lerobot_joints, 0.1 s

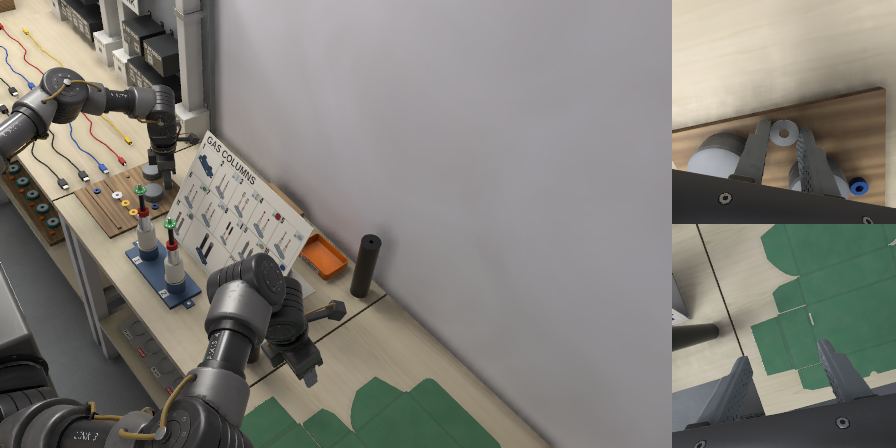R joints 150 48 -128 115 -76 25 -30, 485 -370 331, 26 0 -97, 0 -100 0, 64. L joints 96 38 -124 59 -66 20 -87, 614 466 22, 0 0 -100, -35 -94 0, 27. Torso joints 657. Camera 117 -787 1255, 48 51 -72, 80 -58 13
{"right_j1.pos": 149.8, "right_j2.pos": 47.6, "right_j3.pos": -128.0, "right_j4.pos": 114.5, "right_j5.pos": -76.0, "right_j6.pos": 24.9, "right_j7.pos": -30.1, "right_grip.pos": 58, "left_j1.pos": 96.4, "left_j2.pos": 37.7, "left_j3.pos": -124.0, "left_j4.pos": 58.6, "left_j5.pos": -66.2, "left_j6.pos": 19.6, "left_j7.pos": -86.7, "left_grip.pos": 24, "t1.pos": 657.4}

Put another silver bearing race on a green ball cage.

{"right_j1.pos": 149.8, "right_j2.pos": 47.5, "right_j3.pos": -128.0, "right_j4.pos": 114.5, "right_j5.pos": -76.0, "right_j6.pos": 24.9, "right_j7.pos": -30.1, "right_grip.pos": 58, "left_j1.pos": 96.3, "left_j2.pos": 37.7, "left_j3.pos": -124.0, "left_j4.pos": 58.5, "left_j5.pos": -66.1, "left_j6.pos": 19.6, "left_j7.pos": -86.7, "left_grip.pos": 0, "t1.pos": 657.3}
